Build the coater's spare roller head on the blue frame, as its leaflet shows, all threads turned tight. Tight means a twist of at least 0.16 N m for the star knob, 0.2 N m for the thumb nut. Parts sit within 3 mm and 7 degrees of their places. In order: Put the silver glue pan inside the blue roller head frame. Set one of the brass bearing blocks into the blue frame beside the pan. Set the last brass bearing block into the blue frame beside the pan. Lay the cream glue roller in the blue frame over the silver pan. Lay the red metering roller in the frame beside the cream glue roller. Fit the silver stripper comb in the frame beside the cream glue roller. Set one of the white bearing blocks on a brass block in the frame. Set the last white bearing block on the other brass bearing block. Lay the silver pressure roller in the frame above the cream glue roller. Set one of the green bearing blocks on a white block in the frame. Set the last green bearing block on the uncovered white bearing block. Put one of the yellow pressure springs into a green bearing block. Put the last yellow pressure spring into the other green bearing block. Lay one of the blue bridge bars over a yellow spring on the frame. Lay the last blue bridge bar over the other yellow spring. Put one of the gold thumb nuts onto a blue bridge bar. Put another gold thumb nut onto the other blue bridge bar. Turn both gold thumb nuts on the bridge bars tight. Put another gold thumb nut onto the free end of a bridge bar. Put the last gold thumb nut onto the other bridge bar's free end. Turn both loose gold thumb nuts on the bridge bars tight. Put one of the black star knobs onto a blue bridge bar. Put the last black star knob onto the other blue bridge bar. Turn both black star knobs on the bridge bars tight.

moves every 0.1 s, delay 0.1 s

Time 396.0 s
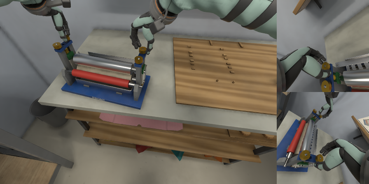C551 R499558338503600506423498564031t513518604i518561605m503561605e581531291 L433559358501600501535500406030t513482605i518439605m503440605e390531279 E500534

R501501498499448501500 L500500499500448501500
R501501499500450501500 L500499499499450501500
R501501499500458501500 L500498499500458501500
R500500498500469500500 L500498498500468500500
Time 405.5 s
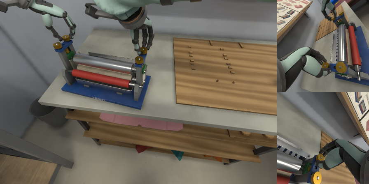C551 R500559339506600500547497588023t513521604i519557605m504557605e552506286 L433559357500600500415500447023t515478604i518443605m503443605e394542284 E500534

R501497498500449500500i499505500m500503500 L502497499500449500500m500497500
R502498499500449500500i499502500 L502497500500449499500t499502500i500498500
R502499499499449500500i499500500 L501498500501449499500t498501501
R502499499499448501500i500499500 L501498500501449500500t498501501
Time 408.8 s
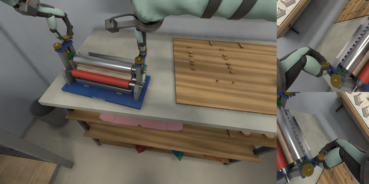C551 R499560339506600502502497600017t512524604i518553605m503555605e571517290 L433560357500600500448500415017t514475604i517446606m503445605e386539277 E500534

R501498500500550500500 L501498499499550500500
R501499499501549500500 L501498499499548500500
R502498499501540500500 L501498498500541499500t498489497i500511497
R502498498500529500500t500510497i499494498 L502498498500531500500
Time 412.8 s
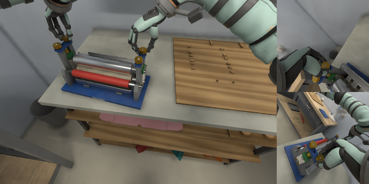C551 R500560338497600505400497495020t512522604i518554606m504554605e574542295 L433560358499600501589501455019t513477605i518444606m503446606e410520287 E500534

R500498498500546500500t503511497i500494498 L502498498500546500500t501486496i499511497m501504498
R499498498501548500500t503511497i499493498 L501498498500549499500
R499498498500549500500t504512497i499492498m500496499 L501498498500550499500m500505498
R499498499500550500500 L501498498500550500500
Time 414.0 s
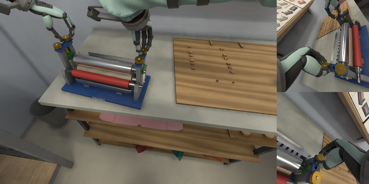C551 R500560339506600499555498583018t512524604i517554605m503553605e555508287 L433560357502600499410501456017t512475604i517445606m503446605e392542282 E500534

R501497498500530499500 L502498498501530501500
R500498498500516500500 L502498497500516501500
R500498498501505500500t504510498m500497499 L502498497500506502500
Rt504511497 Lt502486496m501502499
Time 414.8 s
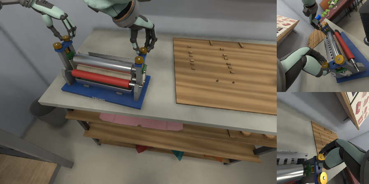C551 R500560339505600498582497557018t513524604i518554606m503554605e540505284 L433560357502600500400502492018t513476604i518446606m503446605e405540290 E500534

R500497498500485500500t500498500m500501500 L502497498500486501500t500501500i500499500m499499500
R500497497500475500500t500498500i500501500m500502500 L501497498500476501500t500501500i500498500m500498500
R500497497499463500500t500497500i500502500m500502500 L501497498500463501500t501501500i500497500m500497500
R500497498499454500500t500495500i499505500m500506500 L502497498500453500500t501505500i500494500m500494500e469497478
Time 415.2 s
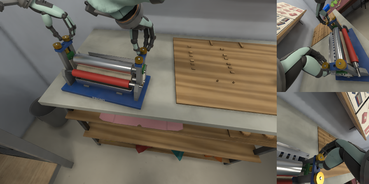C551 R499560339506600499562497578022t512522604i518557606m503557606e546505285 L433559357501600500407500464022t512479605i518444606m503445605e398542286 E500534

R501496498500450500500t500496500 L502496498501449500500m500495500
R502497498500449501500m501504499 L502496499501449500500t500503500
R503498498500448501500i500501500m501501500 L502497499500449499500i500499500
R503499499500449501500 L501498500500449499500
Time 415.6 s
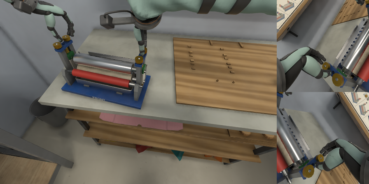C551 R499559338505600503490498599031t512518604i517561606m503561605e568514289 L433559357500600500458500409031t513483605i518439606m503440605e387538277 E500534

R502499499500449500500 L501498500500449500500
R502499499500448500500 L501499500500448500500
R502500499499448501500 L500499500500448500500
R502501499499449501500 L500499499500448500500
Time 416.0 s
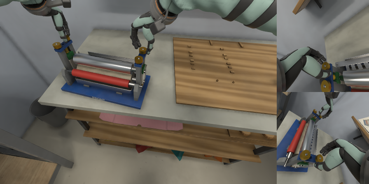C551 R500558338502600506422498563031t512518604i517561606m504561605e582529291 L433559358501600500535500406031t513483605i518439606m503439605e391530279 E500534

R501501499499449500500 L500500499500448501500
R501501499500450500500 L500500499500450501500
R500501499500458501500 L500499499500458501500
R500500498500469500500 L500498498500469500500
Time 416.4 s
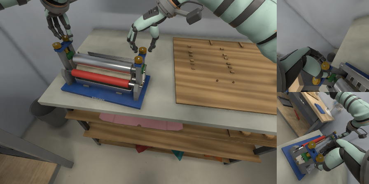C551 R500559338497600505400497493031t512518604i517561606m504561605e577540294 L432560358500600501590501456031t513483605i518439606m503439605e406521286 E500534

R500499498500483500500 L501497498500483500500
hold
hold
L500499498
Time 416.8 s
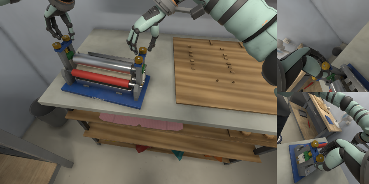C551 R500560338495600504404497471031t512518604i517561606m504561605e570541296 L433559358499600501597501477031t513483605i518439606m503439605e415518288 E500534

Rt500502501i501496500m500497500 Lt500496500i500504500m501502501
Rt500508501i501493500m500491500 L500499498500501500500t500494500i500507500m501508501
R500498498501502500500t500510500m500495500 L501499498500502500500t500494500m501507500
R500498498501506500500t500506500i500493500m500494500 L501498498500505500500t500495500i500507500m500506500
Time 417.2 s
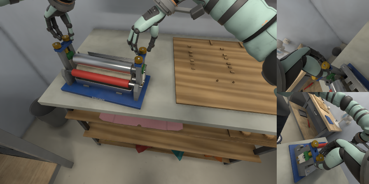C551 R500560338495600504404497472023t512521605i518557606m504556606e570541296 L433560358499600501597501475023t513479605i518443606m504443606e415518288 E500534

R500499498500510500500t501503499i500497499m500499499 L500498498500509500500t500495499i500502499m500502499
R500499498500518500500t501507498i499496499m500498499 L501498498500519500500t500499499i500503499
R500498498500528500500t502512497i499494498m500497499 L501498498500529500500t500495498i500506498m500503498
R500498499500539500500t502514496i499493498m500496499 L501498498500538499500t500490497i500510497m500505498
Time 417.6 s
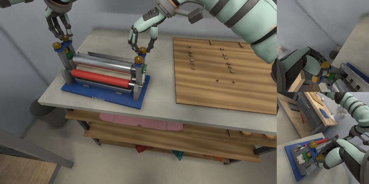C551 R500560338497600505400497494019t512523605i518553605m504555605e575541295 L433560358499600500589501454019t513477604i518444606m503445606e410520287 E500534

R499498499500546500500t502514496 L501498498500546499500t500487497i499511497m500506498
R499498499500549500500i500492497m500495498 L501498498500550500500
R499498499500549500500 L501498498500550500500
R500498499500550500500 L500498497500549500500
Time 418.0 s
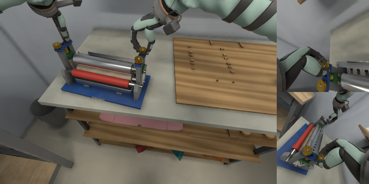C551 R499560338502600506420498560017t512524605i518553605m503554605e583533291 L433560358500600500539500408017t513475604i517446605m503446605e394528281 E500534

R500498499500550501500i499493498 L500498497500549500500
R500498499500550501500 L501498498500550499500t500488496
R500498500500550500500 L500498498500550499500
R500498500500550499500 L500498498500550500500
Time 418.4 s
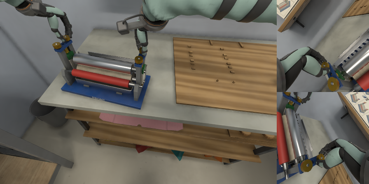C551 R499560338504600503483498599017t512525604i518553605m503555605e575519289 L433560357501600500465500406017t513475604i517446605m503446605e386536276 E500534

R501498499500550499500 L500498498500550500500
R501498499500550499500 L500498498500550500500
R501498499500549499500 L501498498500548500500
R501497499500540500500 L501498498500540500500
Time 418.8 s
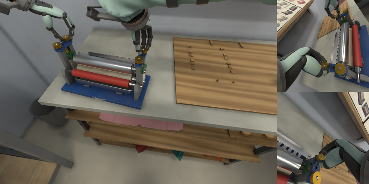C551 R500560339506600499556498583017t513524604i518553605m503554605e554507287 L433560357501600500410501456017t514475604i517446606m503446605e392542282 E500534

R501497498500530500500 L502498498501531501500
R501498498500517500500 L502498498501517501500
L502498498500506501500
R501497497
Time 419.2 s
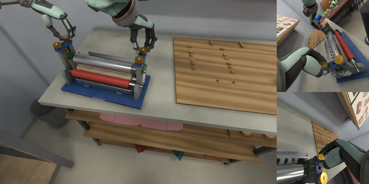C551 R500560339505600497582497556017t513525604i518553605m503555605e539504283 L433560357502600500400502492017t514476604i517446605m503447605e404540289 E500534

Rt500512496
R500498498500499500500t500509497i500494498m500496498 Lt498491498i500507498m500503499
R500497498500497500500t500503499i500498499m500499499 L502497497500498501500t499497499i500502499m500501499
R501497497500494500500t500499500i500501500m500501500 L502497498500494501500t500501500i500499500m500499500
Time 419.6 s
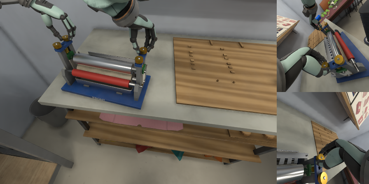C551 R500560339505600497582497557017t513525604i518554605m503555605e539504283 L433560357502600500400502492017t514476604i518447605m503447605e404540289 E500534

R501497497500486500500t500498500i500501500m500501500 L502497498500485501500t500501500i500498500m500499500
R501496497500476500500t500498500i500501500m500502500e525506509 L502496498500476501500t500501500i500498500m500498500
R501496497500467500500t500497500i500502500m500502500e537511511 L502495499500467500500t500502500i500497500m500497500
R501496497500460500500t500495500i500505500m500505500e545516511 L502496500500460500500t500505500i500494500m500494500
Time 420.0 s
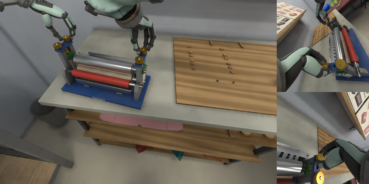C551 R500559338506600499563497578022t513522604i518557606m503557605e546505285 L433559357501600500406501465021t514479604i518444605m503445605e398541286 E500534

R502498497499458500500i499505499m500504500 L502498500500458500500t499505500
R502499497499458500500 L501498500500458499500t499503500
R502500498500457501500i500501500 L501499500500458499500t499500500i500499500
R503501499500458501500 L501500500500459500500
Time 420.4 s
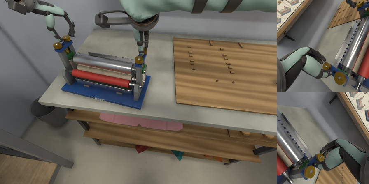C551 R499559338506600502503497600031t513518604i517562605m503561605e565512289 L433559358501600500447500415031t513483604i518439605m503439605e388539278 E500534

R503501499500466500500 L501500499500465500500
R502501499500475500500i500499500 L500500499501474500500
R501500498500486501500 L499499499501486500500
L500498499500495500500
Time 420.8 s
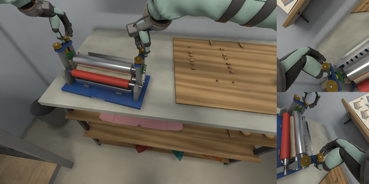C551 R500560338504600505458497591031t513518604i518561605m503561605e578523290 L433560358500600501490501400030t513482604i518439605m503439605e386535277 E500534

R500499499499499500500
hold
hold
hold
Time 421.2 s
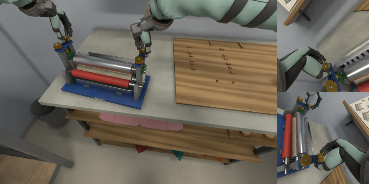C551 R500560338504600505456497590031t513518604i518561605m503561605e579524290 L433560358500600501492501400030t513482604i518439605m503439605e387534277 E500534

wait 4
Rt500504500i500495500m500495500 Lt500495500i500506500m501505500
hold
Rt500504500i500495500m500495500 Lt500495500i500506500m500506500
Rt500504500i500500499m500499500 Lt500499500i500501500m500501500
Lt500492498i500504499m500502499
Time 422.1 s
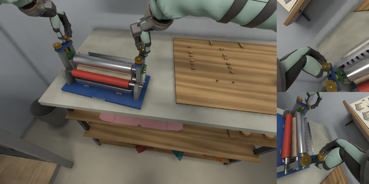C551 R500560338504600505457497590024t513521604i518558606m503558606e579524290 L433560358500600501492501400023t513480605i518444606m504444605e387534277 E500534

Rt499504500 Lt501481494i500510496m500504497
Rt500502499i500496500m500497499 Lt503472489i499517493m500508496
Rt501510497i499490498m501494498 Lt503471488i499516493m500507497
Rt502519493i499484496m501491497 Lt504471488i499517493m500507498
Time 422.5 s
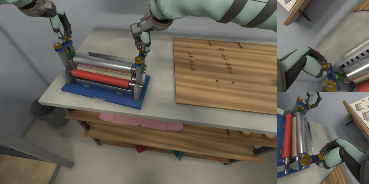C551 R500560338504600505456497590021t513525604i518559605m503558606e579524290 L433560358500600501492501400017t512477604i518448604m503447603e387534277 E500534

Rt502522491i499482494m501490496
Rt503524490i499482494m500489496 Lm500505498
R501498498500501500500 L501498500500501500500
R501498499500513500500 L501498500500513500500t504473489i500516494m501505498
R501499499500533500500 L501498500500533500500t503474490i500515495m501504499
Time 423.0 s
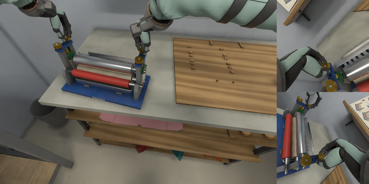C551 R500560338504600505457497590016t513528603i518556605m503556605e579524290 L433560358500600501492501400016t512477604i517448604m503448603e387534277 E500534

R500499500500547500500i499482493 L501498500500547500500t503475491i499514495
R501499500500552500500 L501498500500551500500t502476491
R502498500500553499500 L502498500500552499500t501478492i499513495m500503499
R503498500500552499500 L502498500500553499500t498480493i500513495m500502499
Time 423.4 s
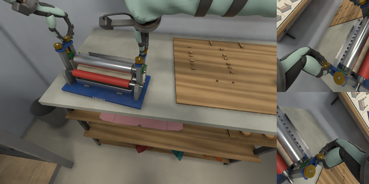C551 R500560338505600501518498598016t514528603i518556605m502555605e565513289 L433560358500600500436500424016t516477604i517447605m504449604e389540279 E500534

R503498500501547499500 L502498500501548500500t496481494i500512496
R503498499501537499500t500523489m501492497 L503498499501538500500t494483494i499514495m500500499
R503498499501524500500 L503498498501525500500t492483494
R503498498501511500500
